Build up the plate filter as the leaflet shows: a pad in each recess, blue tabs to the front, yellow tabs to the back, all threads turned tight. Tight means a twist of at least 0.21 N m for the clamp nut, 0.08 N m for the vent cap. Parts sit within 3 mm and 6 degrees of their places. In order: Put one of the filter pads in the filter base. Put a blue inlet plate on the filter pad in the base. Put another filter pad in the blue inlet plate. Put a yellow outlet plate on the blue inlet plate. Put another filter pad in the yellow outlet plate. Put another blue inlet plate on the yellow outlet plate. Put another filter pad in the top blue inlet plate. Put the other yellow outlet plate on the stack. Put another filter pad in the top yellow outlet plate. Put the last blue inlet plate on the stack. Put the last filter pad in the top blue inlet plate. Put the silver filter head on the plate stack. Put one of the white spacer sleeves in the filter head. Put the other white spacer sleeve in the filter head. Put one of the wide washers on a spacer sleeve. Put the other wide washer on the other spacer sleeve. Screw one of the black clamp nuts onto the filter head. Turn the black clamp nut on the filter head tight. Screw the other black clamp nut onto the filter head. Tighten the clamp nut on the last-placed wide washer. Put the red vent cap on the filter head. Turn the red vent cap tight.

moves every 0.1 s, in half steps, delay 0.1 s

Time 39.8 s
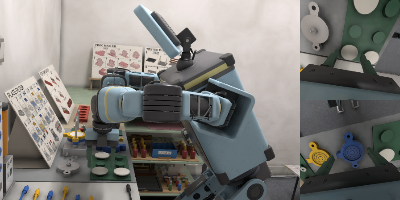C512 R469616560499600501516501401101e461557637 L467616497500600500599500514065e511542437

R500508500
hold
hold
R500500500500500500479 L500500500500500500487
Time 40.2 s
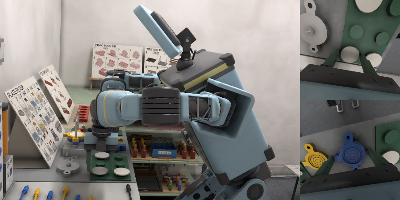C512 R469619560499600501516501401101e461559637 L466618497500600500599500514065e510543437

hold
hold
hold
hold
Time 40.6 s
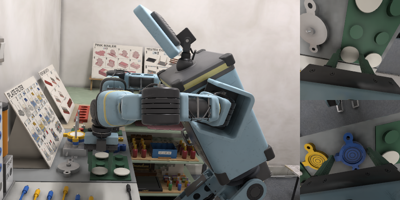C512 R469619560499600501516501401101e461559637 L466618497500600500599500514055e510543437

L500500500500500500496
hold
hold
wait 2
R500476500
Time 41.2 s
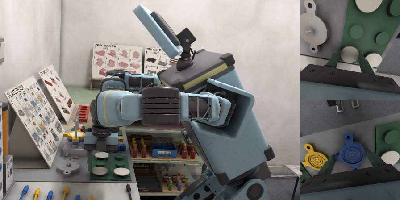C512 R469619560499600501516501401090e461559637 L466618497500600500599500514055e510543437

R500456500500508500500
R500466500498546501500
R500488500500586500500e500490500
R500500500500606500500e500494503
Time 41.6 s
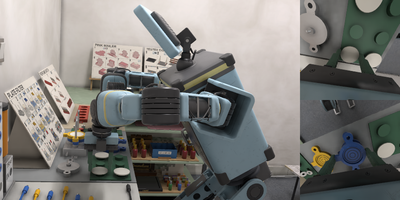C512 R469613560499600501493501400090e461556637 L466618497500600500599500514055e510543437

R500500500500610500500
R500500500500610500500
R497496500500604500500
R489480495500572500500
